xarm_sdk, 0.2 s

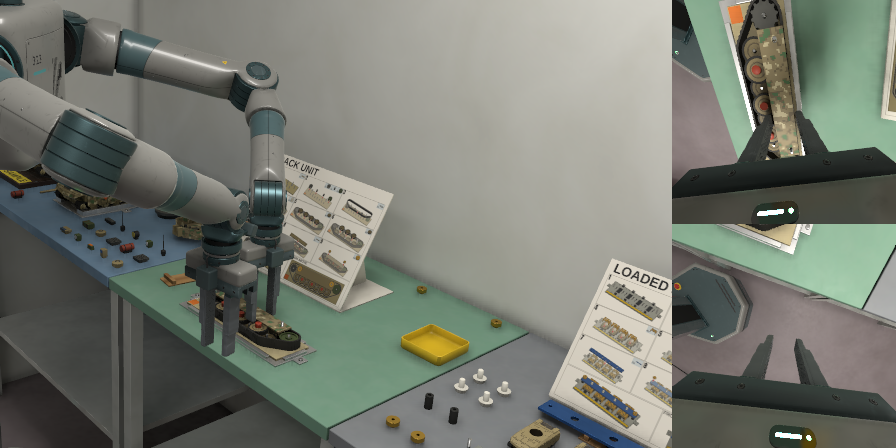R 523 -269 927, 0 1 -100, 83 -56 -1, 40. L 566 33 845, 0 0 -100, 70 72 0, 44. Base. Camera 731 -1581 1658, -1 94 -35, 100 4 8
right.set_servo_cartesian([522.6, -268.6, 926.6, -179.6, -0.1, 56.1])
right.set_gripper_position(266)
left.set_servo_cartesian([566.1, 33.1, 845.3, -179.8, 0.1, 135.8])
left.set_gripper_position(292)
base.move(0.0, 0.0, 0.0)

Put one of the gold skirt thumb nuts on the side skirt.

right.set_servo_cartesian([522.8, -268.6, 926.6, -179.6, -0.1, 56.1])
left.set_servo_cartesian([566.2, 33.4, 864.9, -179.8, 0.2, 135.8])
left.set_gripper_position(345)
base.move(0.0, 0.1, 0.0)
